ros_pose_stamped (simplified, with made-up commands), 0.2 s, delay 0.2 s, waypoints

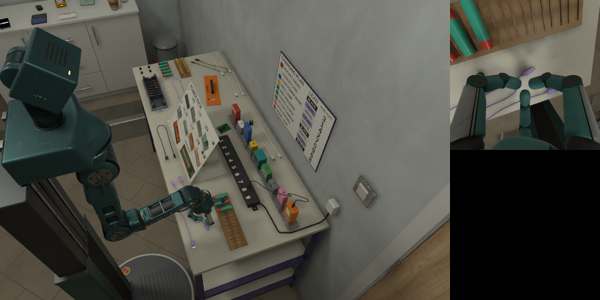R 371 31 50, 4 -17 -98, -71 -70 9, 15, tips 0 -16 136, 14 8 136, -14 8 137. Base. Camera 226 -608 1298, 22 60 -77, 95 -33 1
pose: {position: {x: 0.3714, y: 0.0311, z: 0.0498}, orientation: {x: 0.920, y: -0.382, z: 0.053, w: 0.072}}
gripper: {position: 0.0150}
thumb: {thumb_x: 0.0000, thumb_y: -0.0159, thumb_z: 0.1363}
index: {index_x: 0.0137, index_y: 0.0079, index_z: 0.1364}
middle: {middle_x: -0.0136, middle_y: 0.0078, middle_z: 0.1366}
base: {forward: 0.0000, left: 0.0000, turn_left: 0.000}

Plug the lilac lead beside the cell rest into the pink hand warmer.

pose: {position: {x: 0.3701, y: 0.0311, z: 0.0432}, orientation: {x: 0.919, y: -0.383, z: 0.052, w: 0.072}}
gripper: {position: 0.0152}
thumb: {thumb_x: 0.0000, thumb_y: -0.0161, thumb_z: 0.1370}
index: {index_x: 0.0139, index_y: 0.0080, index_z: 0.1366}
middle: {middle_x: -0.0138, middle_y: 0.0080, middle_z: 0.1368}
base: {forward: 0.0002, left: 0.0000, turn_left: 0.000}
